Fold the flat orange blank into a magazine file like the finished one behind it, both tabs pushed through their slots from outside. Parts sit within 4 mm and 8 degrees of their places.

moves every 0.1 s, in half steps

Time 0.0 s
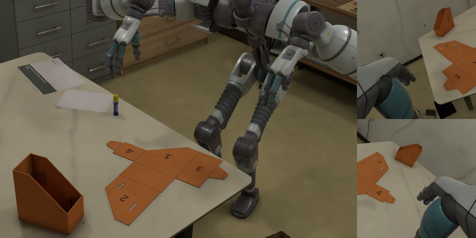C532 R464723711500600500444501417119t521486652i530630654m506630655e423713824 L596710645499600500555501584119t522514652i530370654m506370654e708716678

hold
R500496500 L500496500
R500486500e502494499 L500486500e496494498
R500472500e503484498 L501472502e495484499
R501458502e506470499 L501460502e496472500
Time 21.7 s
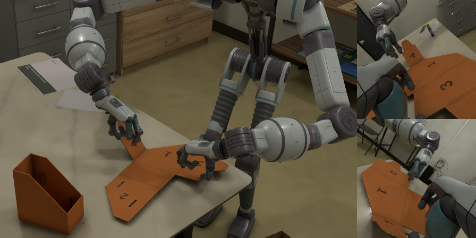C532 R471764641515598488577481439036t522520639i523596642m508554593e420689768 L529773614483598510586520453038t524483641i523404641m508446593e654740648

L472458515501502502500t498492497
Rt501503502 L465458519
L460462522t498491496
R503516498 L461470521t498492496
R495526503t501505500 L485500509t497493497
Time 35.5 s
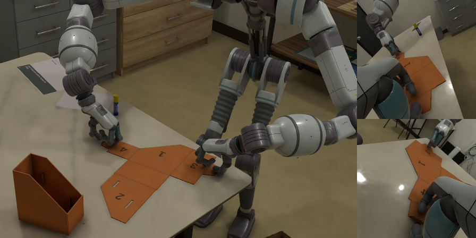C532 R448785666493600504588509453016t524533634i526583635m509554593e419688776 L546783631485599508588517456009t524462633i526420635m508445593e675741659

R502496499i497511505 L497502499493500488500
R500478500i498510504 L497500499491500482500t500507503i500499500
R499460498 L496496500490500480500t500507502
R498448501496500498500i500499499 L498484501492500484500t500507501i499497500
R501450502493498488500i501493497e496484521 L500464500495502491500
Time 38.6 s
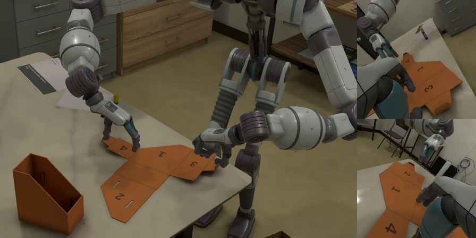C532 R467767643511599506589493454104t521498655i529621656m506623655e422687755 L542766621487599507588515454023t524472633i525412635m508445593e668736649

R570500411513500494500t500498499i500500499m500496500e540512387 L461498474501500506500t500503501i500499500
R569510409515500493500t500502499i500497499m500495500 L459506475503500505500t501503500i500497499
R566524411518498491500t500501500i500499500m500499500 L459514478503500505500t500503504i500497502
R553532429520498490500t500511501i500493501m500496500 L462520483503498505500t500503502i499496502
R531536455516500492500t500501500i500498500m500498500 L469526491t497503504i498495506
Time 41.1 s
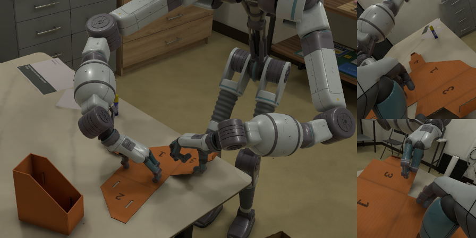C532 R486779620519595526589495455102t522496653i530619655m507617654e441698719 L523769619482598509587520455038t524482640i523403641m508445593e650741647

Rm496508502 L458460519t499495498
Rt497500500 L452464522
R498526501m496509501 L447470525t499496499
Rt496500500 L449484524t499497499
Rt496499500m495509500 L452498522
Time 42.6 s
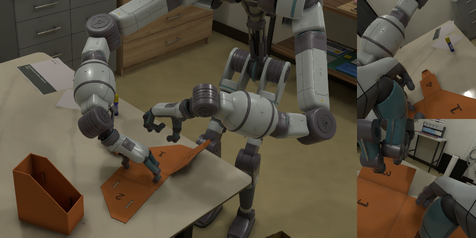C532 R486779620518595526589496454099t523497654i529613656m507620654e441698719 L500751635481598507592520465035t523479640i523403641m508445593e634742645

Rt498512501i500496500 L518504538501462502500
Rt498509501i500502500m499495501 L523510535501462502500
Rt498506500i500505500m499496501 L528516535500462500500
Rt498503500i500506499m499497501 L527516533500462500500
Rt498502500i500505499m499498501 L528518535500462500500
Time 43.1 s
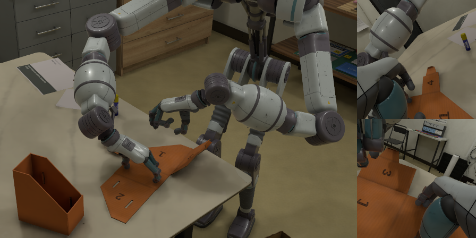C532 R486779619518595526589496455098t524499654i530614656m507620653e442698719 L506753645479598500598521498035t523480640i523403641m508445593e646749655

Rt498501500 L527520533500462500500
Rt498500500i500502500 L527522530500462500500
Ri500502500m499499501 L526522528500462500500
Rt498500500 L526524528500462500500
Rt498500500 L524526528499462498500
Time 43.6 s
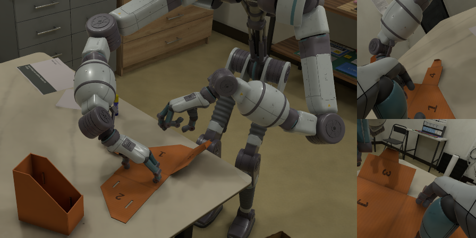C532 R486779619518595526589496455101t523498654i530618655m507620653e442698719 L513758653479598494593521531035t523480640i523403641m508445593e652759671

Ri500501500 L524530525499462498500
Rt498499500 L523530523499462498500
L521534520499462498500
L520534518499462498500
Rt498501500i500499500 L519540516501462497500
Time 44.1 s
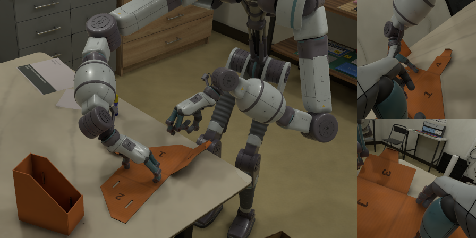C532 R486779619518595526589496454101t523498654i530619655m507619653e442698719 L520766659482598488577521560035t523480640i523403641m508445593e652769691

Rt498503500i500498500m499499501 L515542514501462497500
Ri500498500 L513540511499468498500e490520565
L509532507498476497500
Rt498501500 L504520502499486498500
Ri500501500
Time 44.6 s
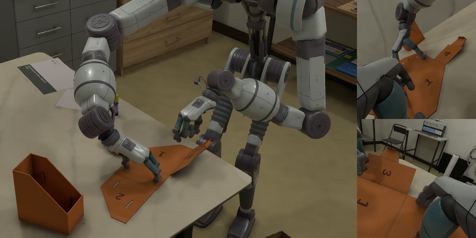C532 R486779619518595526589496455100t524498654i530617655m507620653e442698719 L524773661486598484560521577035t523480640i523403641m508445593e650774706

Rt498500500m499499501 L501506497499498498500
L498504497
Rt498499500i500501500
hold
hold
hold
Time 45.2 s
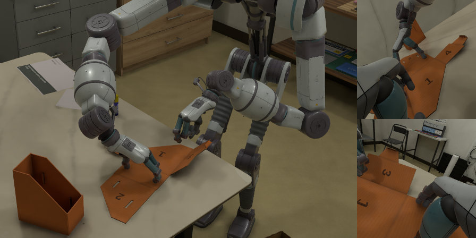C532 R486779619518595526589496454101t524498654i530618655m507619653e442698719 L524774661487598483559521578035t523480640i523403641m508445593e650774707

L497504495
Rt498500500 L495506496
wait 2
Rt498501500i500499500
L499506498
Rt498502500 L501524497
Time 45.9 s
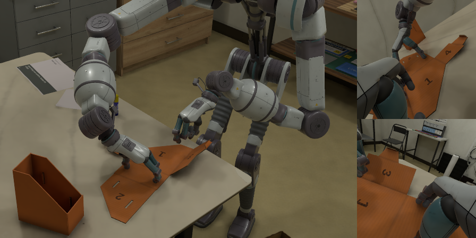C532 R486779619518595526589496454100t524498654i530618655m507620653e442698719 L523774661487598483560521578035t523480640i523403641m508445593e650774707

Rt498501500 L501544497
Rt498500500 L500546496
Ri500501500 L497536490
L493518485
L490510483t500501501
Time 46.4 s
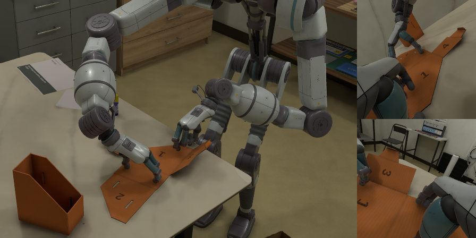C532 R486779619518595526589496454101t523498654i530618655m507620653e442698719 L523782660487598483560521578035t523479639i523403641m508445593e653774708

L488510479e495498484
Rt498501500i500499500 L489508478
L492498484
L496486489
L496470489t499499500
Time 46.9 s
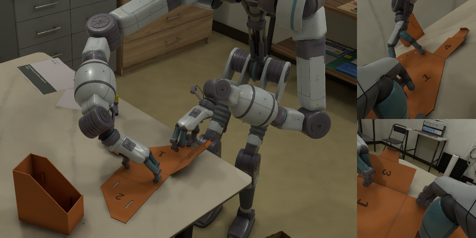C532 R486779619518595526589496454100t523498654i530618655m507620653e442698719 L522781657488598484560520578038t524482641i523403641m508445593e650774705

Rt498500500 L496456489
Ri500501500 L493444485t498497499
L489434478t497496499e462496464
Rt498499499 L482418466t497495498e446494449
Rt498500499 L476408456t497494498e431490439
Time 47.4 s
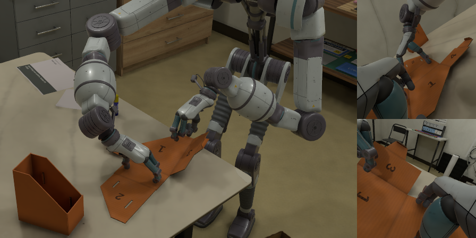C532 R486779619518595526589496454101t523498654i530618655m506620653e442698719 L521765654487598484559521578039t524484642i523403641m508445593e643773699

Rt498501500i500499500 L470408443t497493497e423486434
L465416435e424480432
Rt499501500 L462430425t498494497e428474431
Rt499500500i500501500 L458438423e432470434
L458450418e443466432
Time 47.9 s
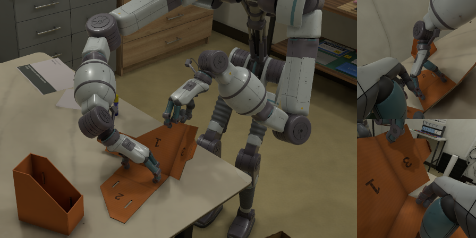C532 R486779619518595526589496454101t523498653i530618655m506620653e442698719 L513744640488598484559520578033t522477638i523403641m508445593e623768682

L454462416t499499500e468452412
L455478410t500501501e480452416
L453490407t501501502e479460438
L452506410t501502502
Rt498500500 L452512412
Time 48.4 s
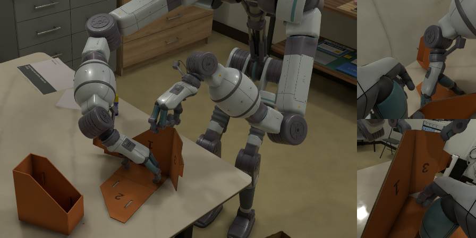C532 R486779619518595526589496454101t523497654i530619655m507619653e442698719 L502738618488598484559520578034t522478639i523403641m508445593e615758665

L455520417t500501501
L459516424t500501501
L469486441e483468461
L477460451500502500500t500498500e493446434
L479462431508508493500e486430422
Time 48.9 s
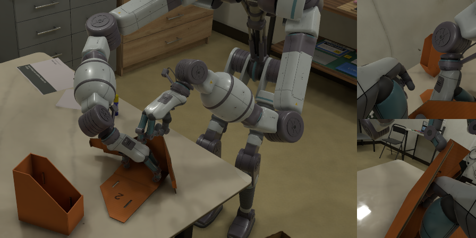C532 R486778619518595526589496454102t524497654i530619655m507619653e441697719 L494735603488598484560520578038t524483641i523403641m508445593e610750656

R499536510503500501500m499500502 L477486400516514484500t499496499e467422426
R500538512493500504500 L473510381523518479500t498496498e452422436
R502538515484498508500 L468522381523518479500t497495498e449416439
R500524516477498516500t499500500i500501500 L465534395521518480500t499499499e457406437
R503524517474500515500m499501501 L466542401517518482500t500501500e454408446
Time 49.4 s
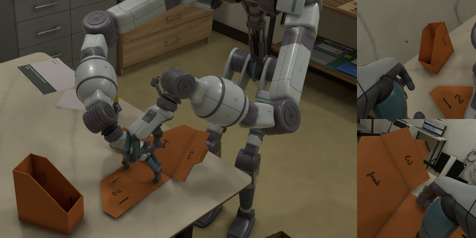C532 R486780620511598515589497455102t523497654i530619655m507620654e437696725 L488737578504600503571496570034t523478639i523403641m508445593e599728638

R502522515476500514500t497499499m499500501 L467564415515514486500e446432469
R501522513476500514500t498498499 L463582431512512488500
R500522512475500513500e478494541 L465598449508508490500
R502520511475500513500 L469602460503508493500
R500522512473500514500m500500501 L477608474502506496500
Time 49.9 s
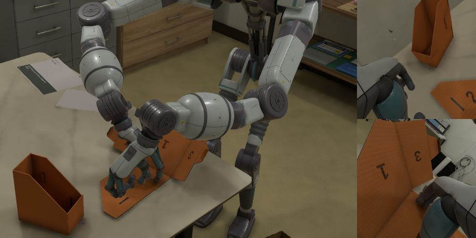C532 R487780621497600493589499454103t521497653i530620655m506620654e430693735 L480757563515598513577480561035t523480639i523403641m508445593e584715636

R502522511475500513500 L482608483
R501522509479500512500i500499500 L489588490500502500500
R501522506486500508500 L494566494
R500522504492500507500i501498500m500500499 L498536497
hold
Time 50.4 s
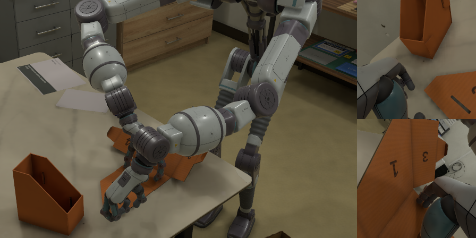C532 R487780622490597476589498454104t519496653i529620654m506620655e427693743 L478776560516598513578479559035t523480639i523403641m508445593e578716639

Rt502499501
Rt502500501
Rt503500501i502498501
hold
Rt503500500i503498501
Rt504500500 L499506498
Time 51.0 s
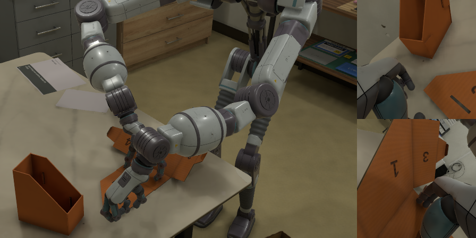C532 R487780622490596475589498454104t520496654i529620655m506620654e427693743 L478776560516598513578480559035t523480639i523403641m508445593e578717639

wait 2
Rt504500500
hold
L489502502499506498500
Rt505500500i503498500 L470502509499516498500
Rt505501500 L459500513499522498500
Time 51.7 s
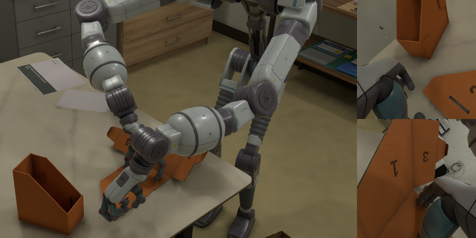C532 R487780622490596475589498454104t520495653i529620654m506620654e427693743 L476776561517598512580479556035t523480639i523403641m508445593e576715639

L465500512502520499500
Ri503497501 L479502508502512499500
L491502501
Rt505501501
L499504498500500500500
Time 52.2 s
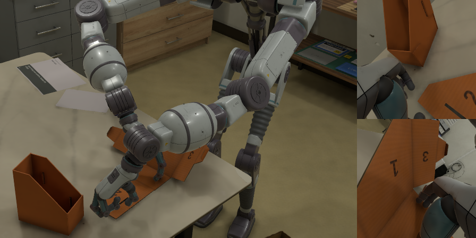C532 R487780622490596475589498454104t521495653i530620654m506620654e427693743 L471775563519598510585479548035t523480639i523403641m508445593e570711640

L499504498
L499512498
Ri502496501 L499526498
L501536502
Rt505502500 L502536503
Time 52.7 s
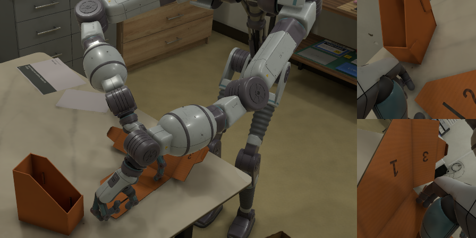C532 R487780622490596475589498454104t521496653i530620654m506620654e427693743 L471780564519598510585479548035t523480639i523403641m508445593e570712641

L506524506
L509512511
Rt505502501 L512512516
L512512516
Rt505503501 L511506510
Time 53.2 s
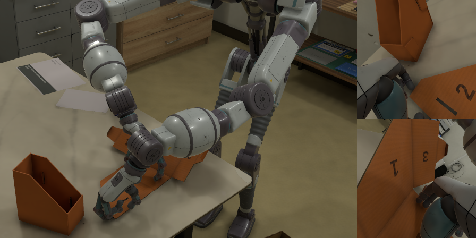C532 R487780622490596475589498454104t521496653i530620654m506620654e427693743 L473781567518598509585480548035t523480639i523403641m508445593e574718642

L506494506
Rt506503501i502495501 L504478502i500501501
L501462502
L503452505499502503500
L508444509496500509500i500503499e546518487
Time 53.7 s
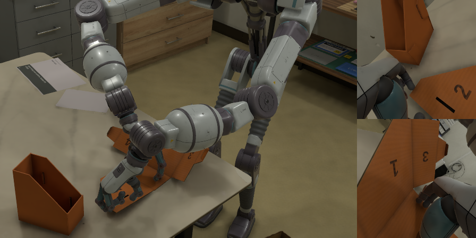C532 R487780622490596475589498455104t521496653i530620654m506620654e427693743 L475772568517598509586481548036t523480639i523402642m508445593e578719641

L515438517494500513500
Ri501495502 L520430525491500517500
L526428536491500520500
Rt505504501 L531430544492502521500i500504499
L537438550492502521500
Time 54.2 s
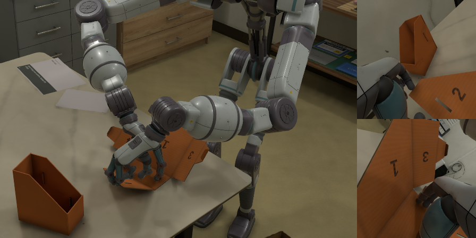C532 R487780622490596475589498455104t521496653i530620655m506620654e427693743 L480754576500600499587500549036t523480639i523403641m508445593e596729640

L540446555491502520500
Ri502495500 L543456560491500520500
L546464565492502519500i501505500
L548474569492502519500
L551484572492502519500
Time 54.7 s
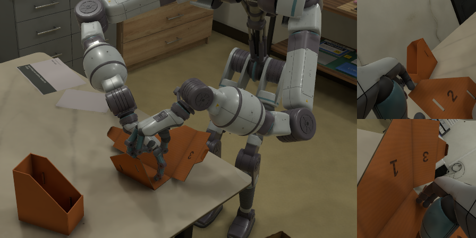C532 R487780622490596475589498455104t521496653i530620655m506620654e427693743 L491741591482598489585521548035t523480639i523403641m508445593e616742646

R499520503503504501500t501503501i500497501m500498501 L547494567493502516500
R502512503503512498500t500509501i500494501m500496500 L539506556496502512500
R505504504503520498500t501517502i500489501m500494500e493486504 L530514545496502509500
R505498504501524497500t503527502i500483502m500492500 L528518542496502509500
R499484510503520489500t504536499i500477501m500488500 L520518533
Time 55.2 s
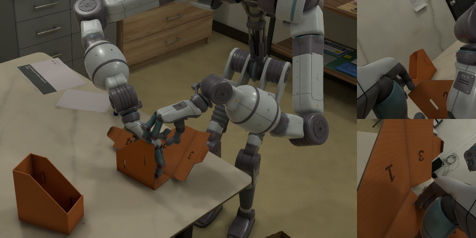C532 R488779623489597478582497443076t519513655i529606656m506612654e426691744 L500739604469593482582536545035t523480640i523404641m508445593e632752656

R484468516507512477500t504530497i500482499m500490499 L509518518500500500500
R470454520508508467500t503522495i500485497m500489499
R466450521509508464500t499474500i500515499m500505501 Li500503501
R467450522508510467500t499482501i500506500m500494501e488502547
R468450521507514470500t499482501i500507500m500498501e488496547 Li500502502
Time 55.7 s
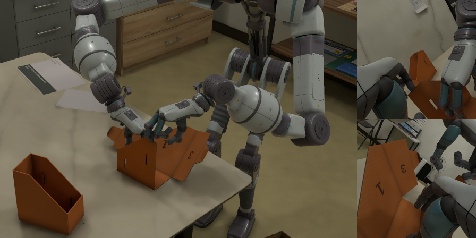C532 R482767629513598485574480436064t521518654i529601655m506602655e423691754 L501739605468593482581537546035t523480639i523405641m508445593e634753658

R470454523506518471500t500499499i500496499m500493499e488494549
R472456524505522474500t500497500i500502500m500501500
R471456522504524476500m500502500 Li500502501
R472456519504528479500t500496500i500504500m500504500
R474462515506530480500t499500500i500499500m500499500
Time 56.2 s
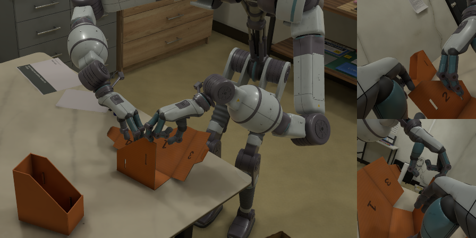C532 R476755634530594484553470421068t521514653i530602655m506602655e420688767 L501739605468593482581537546035t523480640i523404641m508445593e634753658

R476466510506532480500t500501500
R479472503509534480500t500504500i500497500m500496500
R478478499510534482500t500505500m500499500e490466522
R482480494511534484500t501514499i500492499m500496499
R483484491511534484500t500501500i500497500m500497500 Li500501501
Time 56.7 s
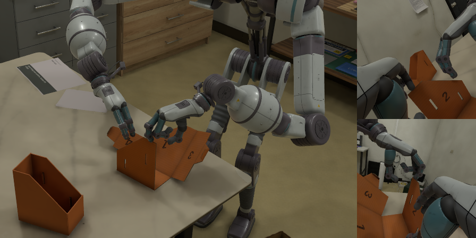C532 R472748635539590482522471407053t522524653i529596654m506597654e417681775 L501739605468593482581537546035t523480640i523404641m508445593e634753658

R487488487511534484500t500501500m500499500
R486492485512534486500t499497500i501500500m500498500
R488492484515534486500t500501500i500497500m500497500
R489492481515534486500t500503500m500499500
R490496480515536486500t501512498i500492499m500496499
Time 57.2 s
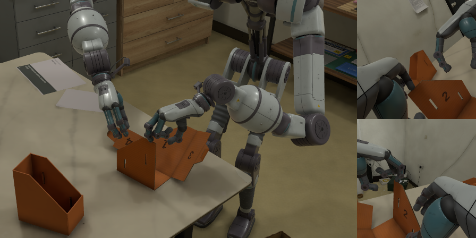C532 R469745631545587479490482402050t521524653i530593655m506595654e416672773 L501739605468593482581537546036t523480640i523403641m508445593e634753658

R490500480515536486500t500501500i500498500m500498500 Li500503501
R492500479512536486500t500501500i500499500m500499500
R494504478512536486500t500508499i500494499m500497500
R499510475511536487500t500501500i500498500m500498500e506526482
R506518471511536487500m500496501e507532477
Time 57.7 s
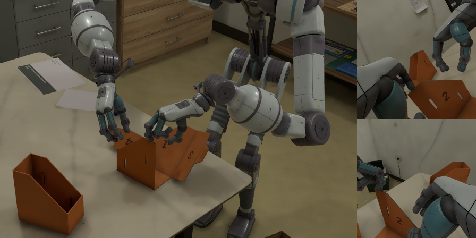C532 R468746625548584474459496409038t522531652i530587654m506591654e417674770 L501739605468593482581537546035t523480640i523403641m508445593e634753658

R516532469506534487500t500504500i500497500m500498500e511546472
R527550467501528490500t500498500i500500501m500499500e515562470
R529556471497520495500t500502501i500497501m500497500e517564471
R528552474498512497500t500502501i500496500m500495500
R523540479499508498500t500503500i500494499
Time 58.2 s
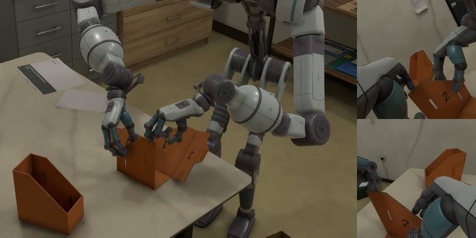C532 R475756617548581466442500418032t522532653i530583655m506585654e420687762 L501739605468593482581537546035t523480640i523403641m508445593e634753658

R518530487t500504500i500496500m500495500
R509518492t500504499i500498500m500499500
R502510496t501515497i500491498m500496499 Li501504500
Rt500501500i501500500m500498500
Rt500505499i500496499m500497499
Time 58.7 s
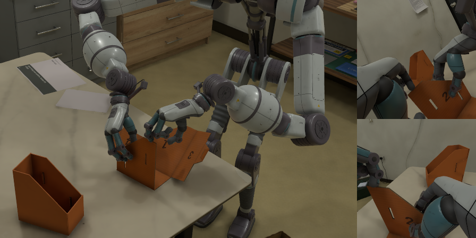C532 R477759616548581465441500419018t522541652i530577654m506581654e422691760 L501739605468593482581537546035t523480640i523404641m508445593e634753658

Rt499493502i500504501m500500501
Ri500503501
Li500502501
R497504499t500498500
hold
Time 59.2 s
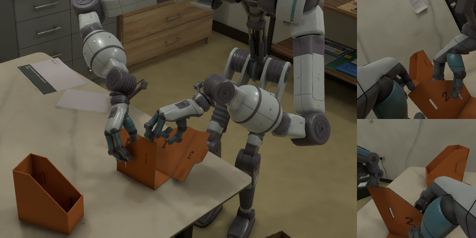C532 R477760616548581465441500419025t521535653i530580655m506581655e422691760 L501739605468593482581537546035t523480640i523404641m508445593e634753658

hold
Li500502502
hold
Rt500502500i500497500m500498500
R497502499t500505500i500494500m500494500
R496502500i500494500
Rt500504500i500494500m500494500
Rt500504500m500495500
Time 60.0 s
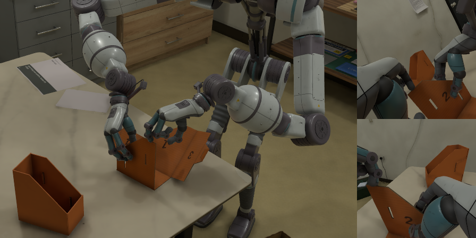C532 R476760616548581465441500419014t521540653i530574655m506575655e422691760 L501739605468593482581537546035t523480640i523403642m508445593e634753658

Rt500504500
Rt500500499i500498499m500499499
Rt500505498i500495498m500497498 Li501503500
Rt500501500i500498500m500498500
Rt500502501i500497501m500496501 Li501504500
